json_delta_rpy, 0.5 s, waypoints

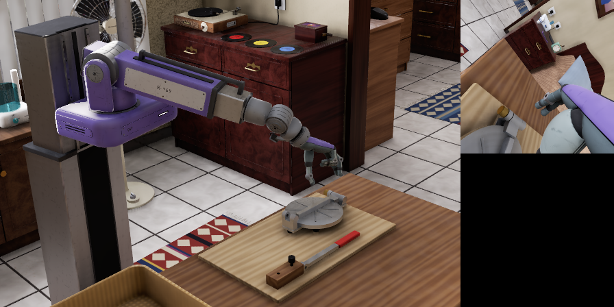R 664 246 119, 39 -15 -91, 40 92 2, 81, tips 15 -1 122, 24 96 121, 6 93 123, -8 31 78, -18 32 70. Base. Camera 1596 -1401 1054, -56 72 -41, 80 60 -4

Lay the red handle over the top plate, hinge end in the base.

{"arm": {"position": {"x": 38.3, "y": -56.1, "z": -13.6}, "rotation": {"roll": 2.9, "pitch": 8.5, "yaw": -19.1}, "grip": 0.51, "thumb": {"thumb_x": 0.1, "thumb_y": 16.9, "thumb_z": 0.0}, "index": {"index_x": 0.0, "index_y": -17.4, "index_z": 1.6}, "middle": {"middle_x": 0.0, "middle_y": -15.6, "middle_z": 0.1}, "ring": {"ring_x": 0.0, "ring_y": -0.3, "ring_z": -1.1}, "little": {"little_x": 0.2, "little_y": 0.3, "little_z": 0.7}}, "base": {"forward": -0.1, "left": 0.1, "turn_left": 0.0}}
